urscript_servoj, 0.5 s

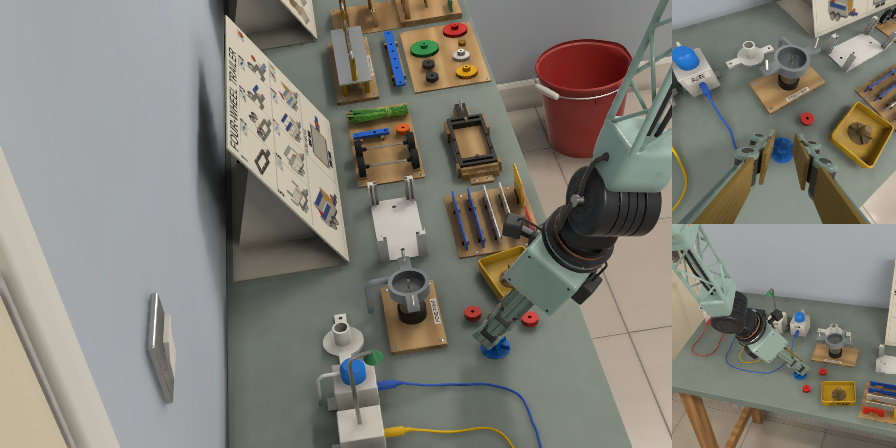R joints 4 49 110 -104 19 -42, 892 -167 50, 39 -34 -85, -66 -75 0, 31. Torso joints 165. Camera 1065 984 1196, 2 -78 -62, -99 8 -14
servoj([0.0690, 0.8612, 1.9143, -1.8148, 0.3317, -0.7394])
rq_move(211)
set_torso([0.165])

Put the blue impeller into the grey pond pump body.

servoj([0.0711, 0.8675, 1.9131, -1.8334, 0.3279, -0.7214])
